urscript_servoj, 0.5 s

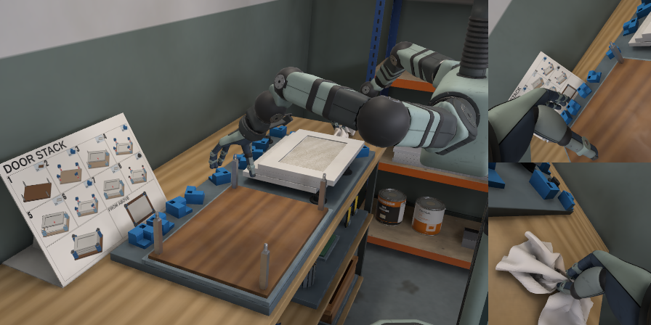R joints 103 41 -31 57 -50 -8 -27, 516 -548 23, 1 -1 -100, 99 17 1, 1, tips 13 29 105, 18 42 105, 4 43 106, -11 38 102. L joints 139 71 50 103 59 -1 -65, 512 378 219, 0 0 -100, -99 12 0, 81, tips 13 10 103, 18 -89 104, 3 -89 105, -11 -90 102. Torso joints 704. Base. Camera 15 1345 716, 40 -82 -41, -89 -45 3
servoj([1.8039, 0.7150, -0.5408, 0.9912, -0.8705, -0.1323, -0.4757]) # right
rq_move(252) # right
set_thumb([0.013, 0.029, 0.105]) # right
set_index([0.018, 0.042, 0.105]) # right
set_middle([0.004, 0.043, 0.106]) # right
set_ring([-0.011, 0.038, 0.102]) # right
servoj([2.4210, 1.2368, 0.8734, 1.8022, 1.0312, -0.0180, -1.1336]) # left
rq_move(0) # left
set_thumb([0.013, 0.010, 0.103]) # left
set_index([0.018, -0.089, 0.104]) # left
set_middle([0.003, -0.089, 0.105]) # left
set_ring([-0.011, -0.090, 0.102]) # left
set_torso([0.704])
set_base([0.000, 0.000, 0.0000])

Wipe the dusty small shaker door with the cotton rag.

servoj([2.0740, 0.6499, -0.7148, 1.1343, -0.9097, -0.2200, -0.4634]) # right
rq_move(255) # right
set_thumb([0.017, 0.063, 0.089]) # right
set_index([0.015, 0.022, 0.095]) # right
set_middle([0.004, 0.032, 0.100]) # right
set_ring([-0.010, 0.039, 0.103]) # right
set_base([0.000, 0.000, 0.0001])
